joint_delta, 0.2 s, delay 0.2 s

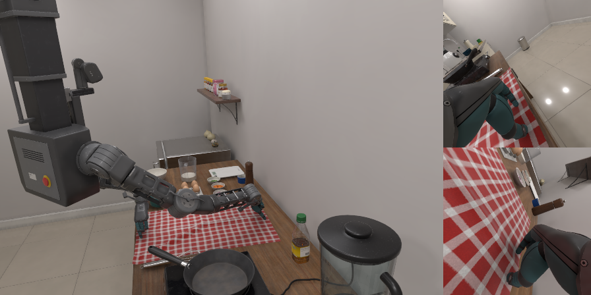R joints 33 37 -10 46 67 -44 -88, 665 -552 14, 35 -35 -87, 72 70 0, 28, tips 14 17 124, 15 76 125, 6 44 74, -10 40 66. L joints 41 12 -82 96 75 -71 -62, 247 -124 16, -1 -2 -100, 72 69 -2, 27, tips 15 -18 124, 15 -76 126, 6 -44 74, -10 -40 66. Torso joints 391. Base. Camera -614 -1200 827, 79 54 -30, 55 -83 -5

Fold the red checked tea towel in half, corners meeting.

R501497500491502503492499t501500500i500500500m500500499r500500500 L498501499496501502495501t499501500i500499500m500500500r500500499 B500500500
